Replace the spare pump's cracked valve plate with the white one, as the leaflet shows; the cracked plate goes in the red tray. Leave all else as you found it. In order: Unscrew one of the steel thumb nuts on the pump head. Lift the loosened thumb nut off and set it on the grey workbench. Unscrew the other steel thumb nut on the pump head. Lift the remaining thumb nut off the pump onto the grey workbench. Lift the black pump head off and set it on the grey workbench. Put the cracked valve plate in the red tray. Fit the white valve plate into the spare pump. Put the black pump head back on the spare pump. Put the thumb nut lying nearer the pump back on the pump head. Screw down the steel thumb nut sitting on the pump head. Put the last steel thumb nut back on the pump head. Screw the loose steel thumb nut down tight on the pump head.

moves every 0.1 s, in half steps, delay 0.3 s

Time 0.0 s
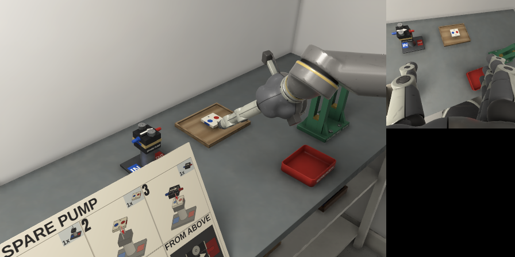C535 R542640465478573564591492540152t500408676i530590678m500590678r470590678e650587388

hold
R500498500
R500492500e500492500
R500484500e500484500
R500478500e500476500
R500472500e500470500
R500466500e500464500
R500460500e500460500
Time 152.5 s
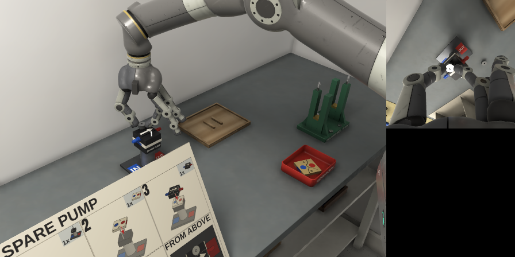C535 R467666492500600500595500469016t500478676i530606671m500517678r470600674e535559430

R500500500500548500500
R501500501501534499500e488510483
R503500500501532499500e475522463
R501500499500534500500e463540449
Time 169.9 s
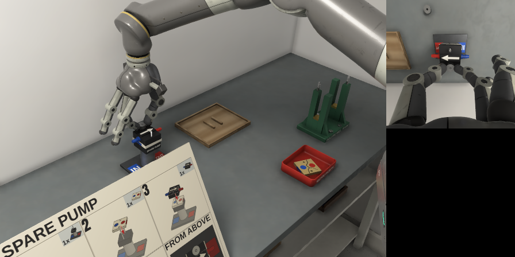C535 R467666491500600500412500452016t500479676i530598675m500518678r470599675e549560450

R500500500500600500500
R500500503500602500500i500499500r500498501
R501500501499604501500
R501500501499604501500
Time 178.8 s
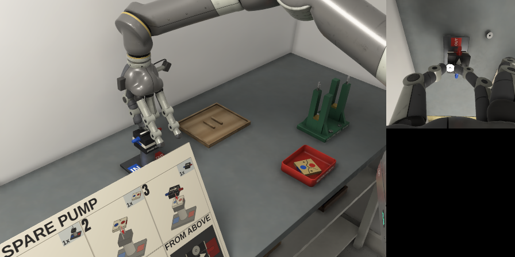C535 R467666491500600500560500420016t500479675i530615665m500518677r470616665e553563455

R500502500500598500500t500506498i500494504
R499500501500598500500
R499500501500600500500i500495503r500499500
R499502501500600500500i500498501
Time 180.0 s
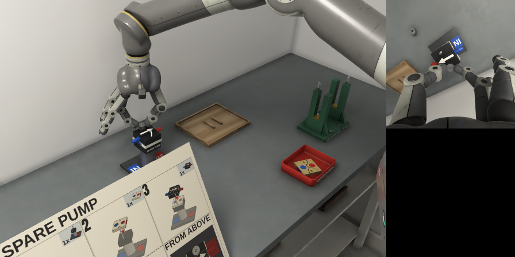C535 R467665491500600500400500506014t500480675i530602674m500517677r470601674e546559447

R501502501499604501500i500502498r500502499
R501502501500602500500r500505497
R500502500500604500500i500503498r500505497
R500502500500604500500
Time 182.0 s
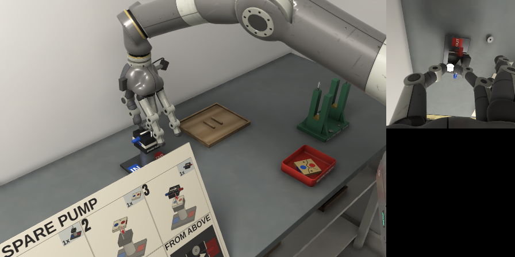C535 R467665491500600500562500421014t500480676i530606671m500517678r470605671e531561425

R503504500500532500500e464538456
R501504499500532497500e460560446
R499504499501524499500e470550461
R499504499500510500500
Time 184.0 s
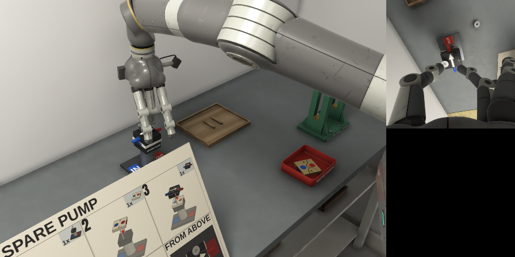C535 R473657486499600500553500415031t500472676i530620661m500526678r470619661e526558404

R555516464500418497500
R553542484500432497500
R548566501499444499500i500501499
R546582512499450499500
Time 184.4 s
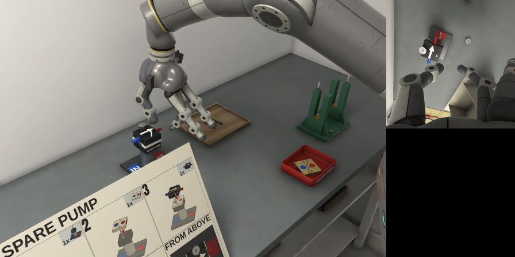C535 R485655474499600500595501469031t500471676i530625657m500526678r470624657e535541400

R547588519500454500500
R545584520500458500500
R539574517500462500500
R529556510500472500500
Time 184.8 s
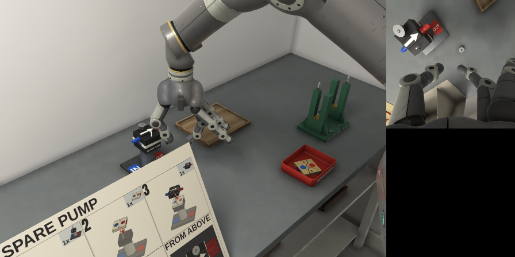C535 R496670475500600500599500512031t500471676i530623658m500526678r470624657e536542408

R519534506501482501500
R509514503
hold
hold
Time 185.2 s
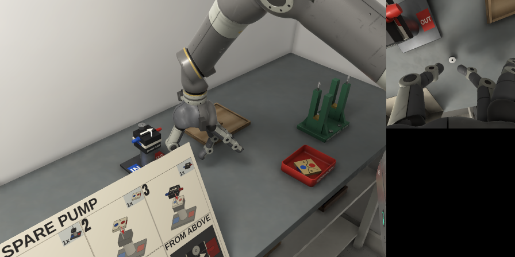C535 R504685478500600500593500537031t500471676i530623658m500526678r470624657e536546416

R500508500m500499500
R500518500
R500530500
R500534500
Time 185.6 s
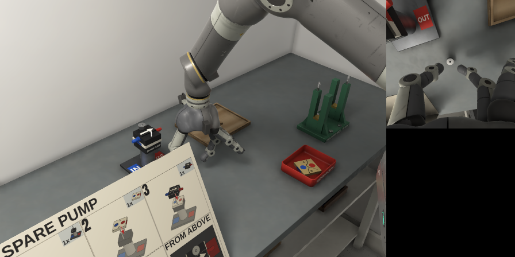C535 R504687478500600500592500539031t500471676i530623658m500526678r470624657e536546416

R501532499
R501526499m500501500
R500516500
R500508500
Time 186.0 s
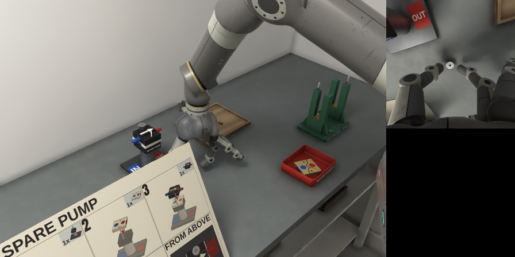C535 R505694478500600500592500539031t500471676i530623658m500525678r470624657e534551418

hold
hold
hold
Rt500505500m500496500
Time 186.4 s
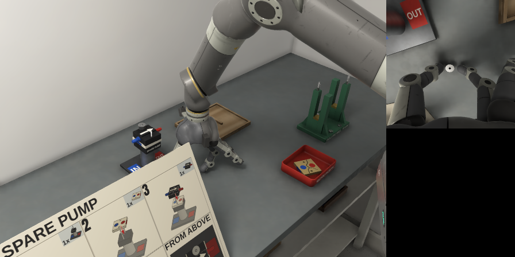C535 R505696478500600500592500539031t500471676i530623658m500526678r470624657e533552419

hold
R500500500m500496500
Rt500504500m500496500
Rt500504500m500496500
Rt500504500m500496500
Rt500504500m500496500
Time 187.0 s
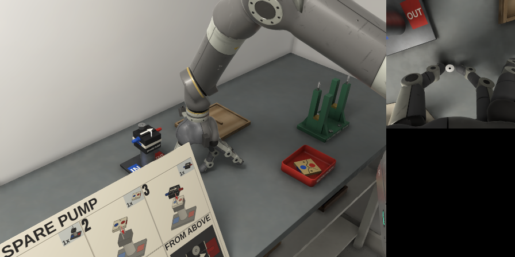C535 R505696478500600500592500539023t500476676i530623658m500522678r470624657e533552419

Rt500501500i500501499m500498500
Rt500503499i500499501m500494498r500498502
Rt500504498i500495504m500493497r500493506
R500498500t500505498i500492506m500492497r500492507
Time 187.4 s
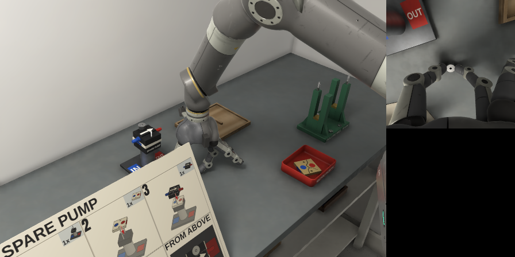C535 R505696478500600500592500539018t500479676i530623659m500520678r470624657e533552419

R500494500i500492506r500492507
R500480500500496500500i500492506r500493505
R497460500499488499500i500492505r500495504
R493438502499468499500i500492505r500495503
R486418503500444500500i500494504r500495503
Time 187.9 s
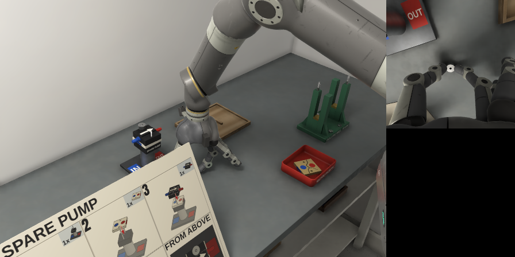C535 R505695478500600500592500539016t500479676i530615665m500518678r470616665e534551419

R482408502500422500500i500493504r500497502
R477404504500408500500r500495503
R476404505501400499500
R476402505500398497500
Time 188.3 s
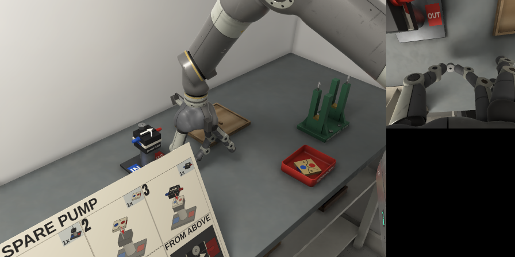C535 R502680478500600500575500567016t500479676i530606671m500518678r470609669e541540418

R475408504499398499500
R475420507499400499500i500498501r500497501
R476442505499400499500
R475470504499400499500
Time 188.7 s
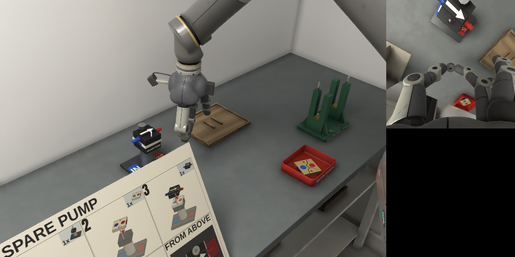C535 R497658479500600501507499600016t500479676i530602673m500518678r470605672e551530419

R476492505500400500500r500497501
R476506505500398500500
R476510505500398500500
R475512504500400500500
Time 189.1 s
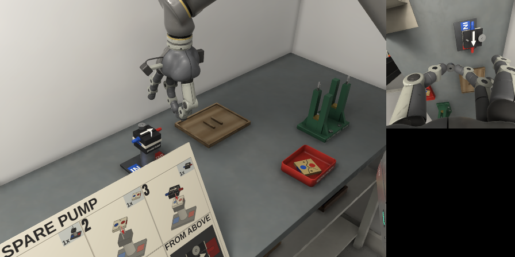C535 R491647480500600500435500576016t500479676i530600674m500518678r470602673e556529424

R475512504500400500500
R476512505500400500500
R477512504500398500500
R477512504500398500500
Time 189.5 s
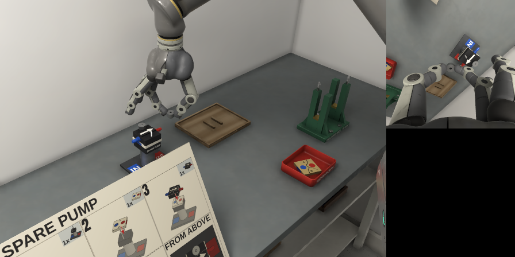C535 R486650481500600500400500507016t500479676i530600674m500518678r470599674e556533432

R476512505500400500500
R475512504500400500500
R476510505501402501500
R477510504501406501500
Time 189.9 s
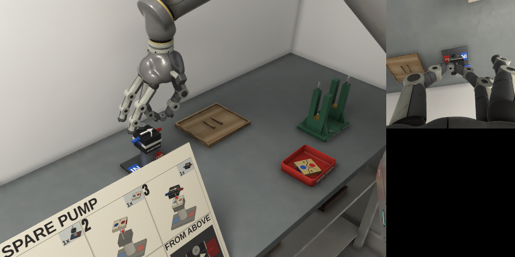C535 R481652482500600500425500434016t500479676i530600674m500518678r470599674e556538438

R482508502500422500500
R487506502500446500500
R493502502500470500500
hold
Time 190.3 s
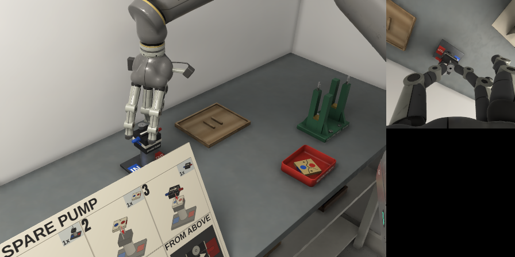C535 R476655483500600500488500401016t500479676i530600674m500518678r470599674e555543443

R499500499500498500500
hold
hold
R500508500
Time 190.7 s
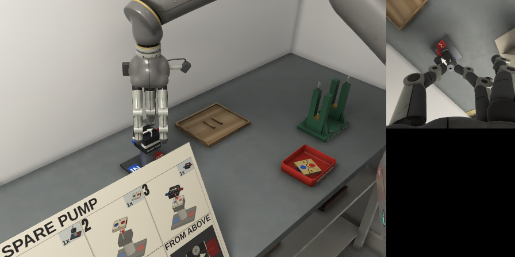C535 R474655484500600500508500400016t500479676i530600674m500518678r470599674e555544444

R501516501
R501522501
R501524501
R500524500
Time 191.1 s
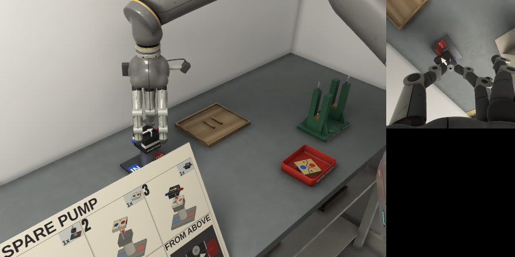C535 R474657483500600500508500400016t500479676i530600674m500518678r470599674e554545445

R500520500
R500514500500498500500
R500508500
hold
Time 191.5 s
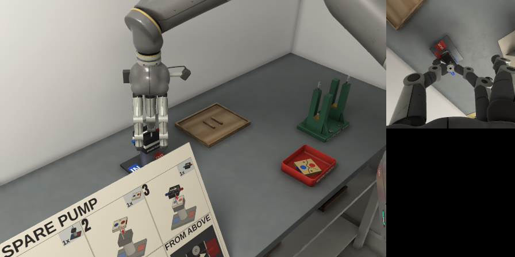C535 R474662484500600500508500400016t500479676i530600674m500518678r470599674e553548446

hold
hold
R500504500
R500508500
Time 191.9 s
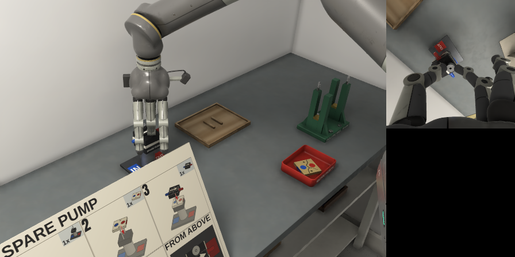C535 R474663484500600500509500400016t500479676i530600674m500518678r470599674e553548446

R500510500
R500508500500508500500
R500504500500540500500
R500500500500576500500
R501500499500592500500
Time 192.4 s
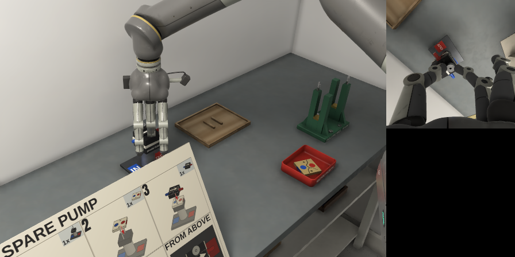C535 R474665484500600500508500400016t500479676i530600674m500518678r470599674e552549446

R501500499500594500500
R500498500500594500500
R500498500500592500500
R500500500501592501500
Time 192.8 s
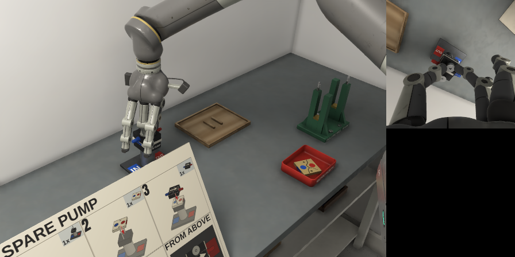C535 R474666484500600500452500412016t500479676i530600674m500518678r470599674e550548442

R500500500501594501500
R501498499500594500500
R500500500500586500500
R500500500500552500500
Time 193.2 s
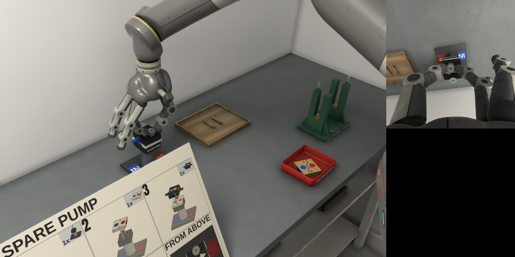C535 R474665484500600500406500465016t500479676i530600674m500519678r470599674e547547437

hold
R500500500499502501500
hold
hold
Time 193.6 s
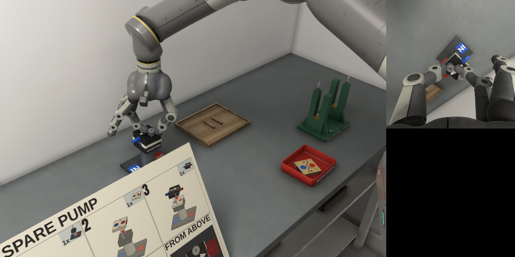C535 R474665484500600500401500516016t500479676i530600674m500519678r470599674e544547434

R500498500t500504499m500495499
R500496500500494500500t500501500m500498500
R500492500500460500500t500499500m500501500
R497490500501422499500t500498500m500502500
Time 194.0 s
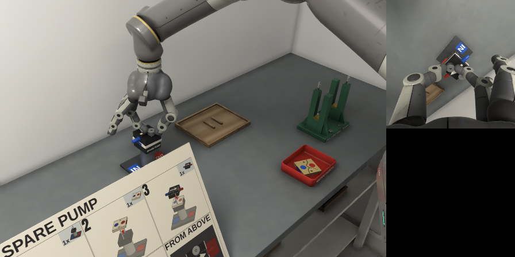C535 R474665484500600500401500516016t500479676i530600674m500519678r470599674e545547435

R499490499501406499500t500497500m500503500
R501494499500404500500i500502499m500503500r500502499
R501496501500406500500t500498500i500513492r500512493
R501500501500406500500i500516490r500515491
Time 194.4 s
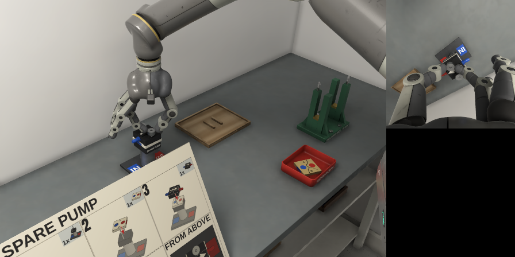C535 R474664484500600500403500476019t500478676i530600674m500520678r470599674e547547437

R499504499500404500500t500499500i500518488m500501500r500515491
R500506497500404500500i500513491r500512492
R503508500500406500500i500509493r500510493
R501508501500412500500r500507494
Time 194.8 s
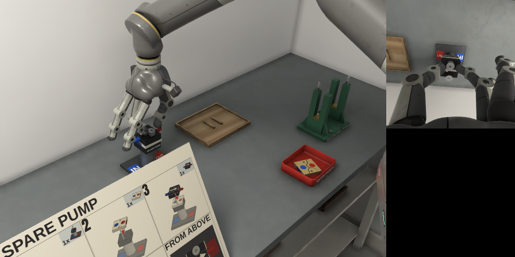C535 R474663484500600500445500417023t500476676i530612666m500522678r470611667e551547442

R500504500500446500500i500502498
hold
Rr500502499
R500500500500500500500i500503497
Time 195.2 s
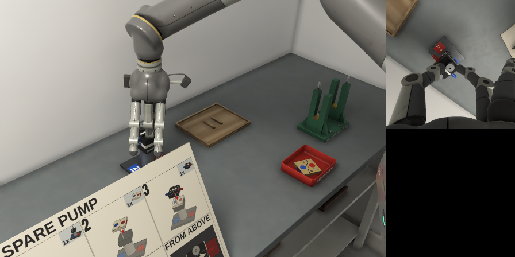C535 R474665484500600500509500400024t500475676i530623658m500523678r470623659e553549446

R500500500
hold
Rt500504500i500502498m500495500
Rt500505500
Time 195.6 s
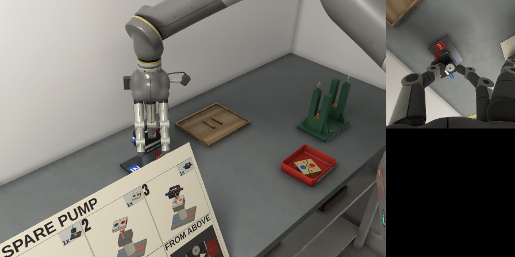C535 R474665484500600500512500401024t500475676i530622659m500523678r470625657e553549446

Rt500505500m500495500
Rt500500499i500503497m500495500
Rt500502499m500496499
Rt500505498i500501499m500492497r500499501
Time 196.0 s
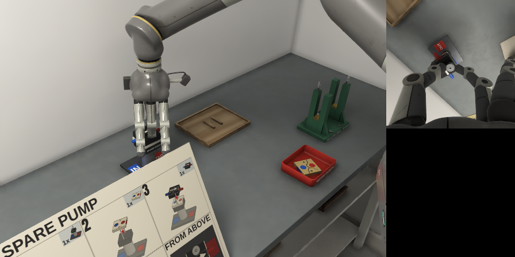C535 R474665484500600500512500401018t500478676i530621660m500519679r470623659e553549446

R500500500500508500500t500508498i500496503m500490496r500494505
R500500500500544500500i500493506r500491508
R500500500500584500500t500508498i500493506m500490496r500491507
R500500500500600500500i500495504r500492506
R500500500500602500500i500495503r500494504
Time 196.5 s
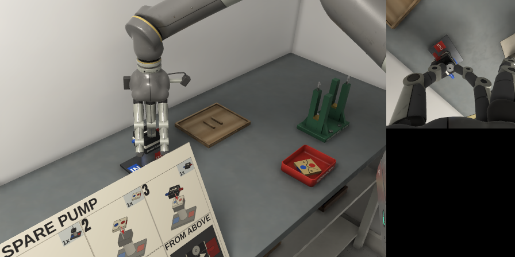C535 R474665484500600500497500400015t500479676i530615665m500517678r470618663e552549445

R499500501500604500500i500497502r500497502
R499500501500606500500i500498501
R500500500500608500500i500496503
R500500500500608500500
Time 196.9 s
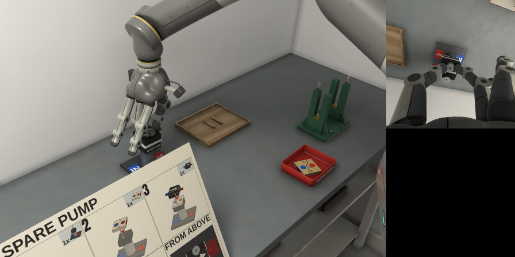C535 R474665484500600500427500432015t500480676i530609670m500518678r470606671e549548440

R500500500500608500500
R500500500500608500500i500501499
R500500500499608501500
R501500501500608500500
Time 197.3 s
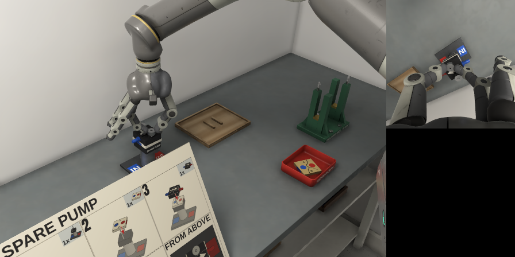C535 R474665484500600500400500509015t500480676i530605672m500517678r470606672e545547435

R501500501500606500500
R501502501501606501500
R501500501501608501500
R501500501500608500500
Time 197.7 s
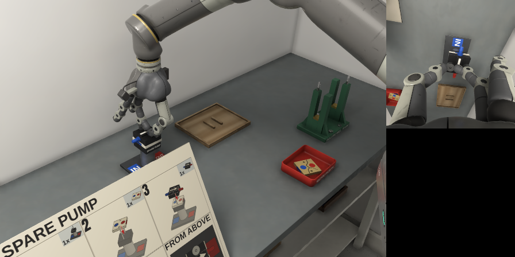C535 R474665484500600500439501580014t500480676i530603674m500517678r470606672e541548429

R500502500500606500500
R500502500500608500500
R503502500500608500500
R500502500500608500500
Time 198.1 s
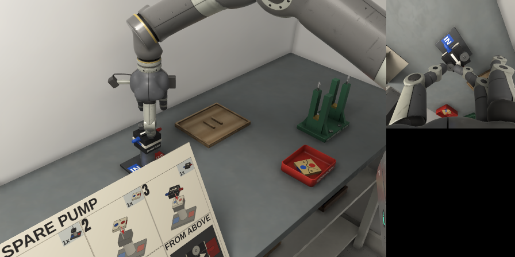C535 R474665484500600500518500598014t500480676i530603674m500517678r470606672e537549423

R501500499500608500500
R501502499500606500500
R501502499500606500500
R500502500500604500500
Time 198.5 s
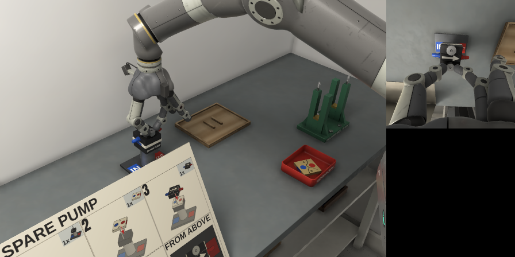C535 R474665484500600500585500552014t500480676i530603674m500517678r470606672e532552416

R500500500500570500500
R500500500501526499500
hold
R500502500500500500500t500504498i500507495m500494498r500504497
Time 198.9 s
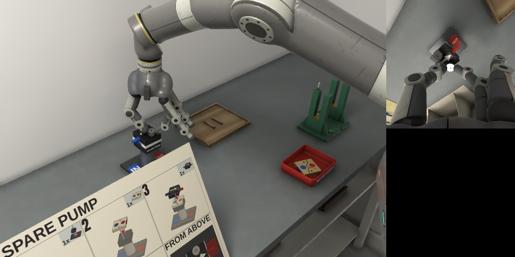C535 R474665484500600500599500484014t500480676i530603674m500517678r470606672e529556411

Ri500509494r500506496
Rm500495498r500505496
R500500500t500502499i500502499m500498499r500502499
R500496500500496500500t500500501i500497502m500501500r500498501
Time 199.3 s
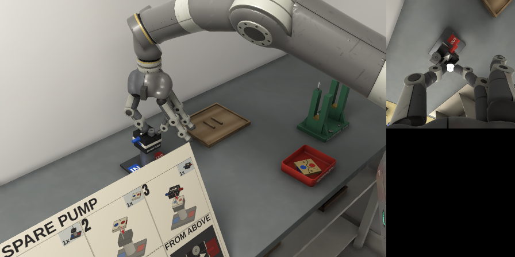C535 R474665484500600500598500482014t500480676i530604673m500517678r470606672e528557411

R501496501500462500500t500498500m500502500r500499501
R501496501500418500500t500497500m500503500
R501494501500396500500t500496500m500503500r500499501
R500492500500394500500i500502499r500502499
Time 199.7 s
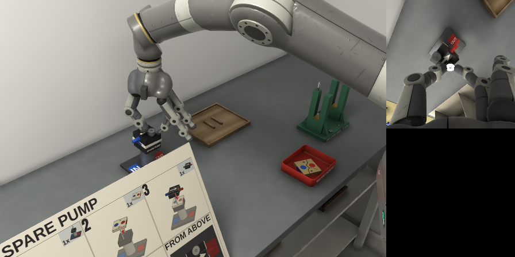C535 R474664484500600500600500494016t500479676i530604673m500519678r470606672e529555412

R500494500500392500500i500509494m500502500r500508494
R499498501500392500500i500508495
R499500501500394500500i500513490r500509493
R499498501500392500500i500508494r500512491
